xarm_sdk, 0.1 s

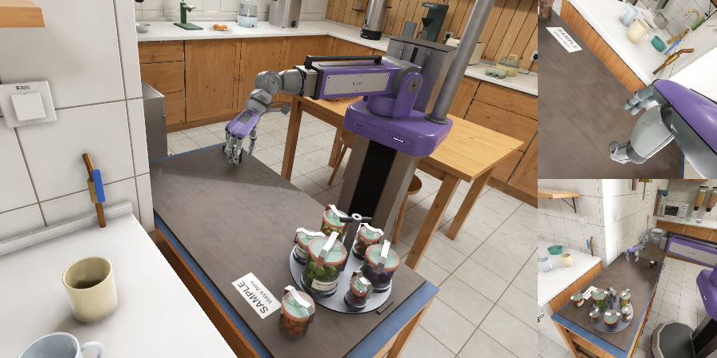R 618 -195 175, 1 1 -100, 100 2 1, 56, tips 16 12 122, 24 83 123, 6 83 123, -9 31 78, -19 32 70. Base. Camera 1294 390 674, -69 -48 -54, -63 77 11
arm.set_servo_cartesian([618.2, -194.9, 175.3, 179.6, -0.3, 91.2])
arm.set_gripper_position(509)
arm.move_thumb(15.5, 12.0, 122.2)
arm.move_index(23.7, 82.9, 122.9)
arm.move_middle(6.0, 82.7, 122.8)
arm.move_ring(-8.7, 31.4, 77.8)
arm.move_little(-18.6, 31.8, 70.4)
base.move(0.0, 0.0, 0.0)

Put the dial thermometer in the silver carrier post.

arm.set_servo_cartesian([581.5, -237.3, 168.4, 179.9, 0.2, 95.7])
arm.move_thumb(15.4, 11.7, 122.2)
arm.move_index(23.7, 82.8, 122.9)
arm.move_middle(6.0, 82.8, 123.0)
arm.move_ring(-8.7, 31.3, 76.8)
arm.move_little(-18.1, 32.2, 70.5)
base.move(-0.1, 0.0, 0.0)
